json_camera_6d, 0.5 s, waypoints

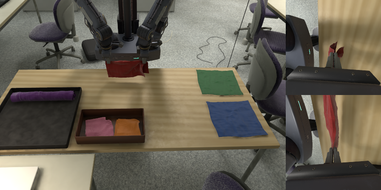R -211 -210 1376, -2 56 83, 3 83 -56, 2. L 8 -211 1382, -1 55 83, 2 83 -55, 2. Base. Camera 927, 1 -74 -67
{"right": {"position": [-0.211, -0.210, 1.376], "rotation": [0.999, -0.010, 0.031, 0.025, 0.831, -0.555], "gripper": 0.002}, "left": {"position": [0.008, -0.211, 1.382], "rotation": [1.000, -0.010, 0.025, 0.022, 0.832, -0.555], "gripper": 0.002}, "base": [0.000, 0.000, 0.000]}

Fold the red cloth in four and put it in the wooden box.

{"right": {"position": [-0.209, -0.193, 1.378], "rotation": [0.999, -0.009, 0.031, 0.025, 0.832, -0.555], "gripper": 0.000}, "left": {"position": [0.011, -0.195, 1.384], "rotation": [1.000, -0.011, 0.024, 0.022, 0.832, -0.554], "gripper": 0.000}, "base": [0.000, -0.001, 0.000]}
